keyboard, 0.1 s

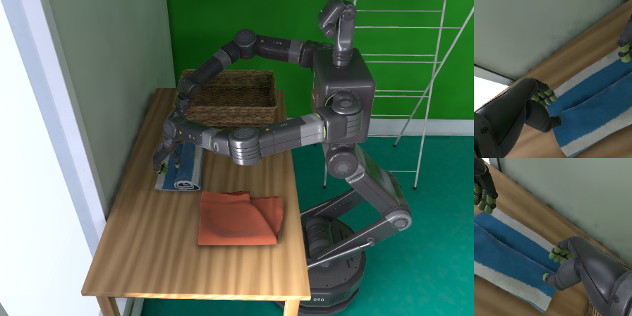R -240 994 1402, 27 95 -12, -96 27 -2, 35, tips 15 22 125, 21 71 125, 4 72 125, -12 72 121, -27 74 109. L -256 995 1204, 28 95 11, 96 -27 -6, 32, tips 15 -23 124, 21 -71 125, 4 -70 125, -12 -71 122, -28 -73 110. Base. Camera 1080, 0 62 78, 100 0 0

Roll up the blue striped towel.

R> d3 r6 j3 z4 thumb 0 -1 0 index 0 2 0 middle 0 2 0 little 0 2 0 L> d3 r6 j3 z5 thumb 0 1 0 index 0 -2 0 middle 0 -2 0 ring 0 -1 0 little 0 -2 0
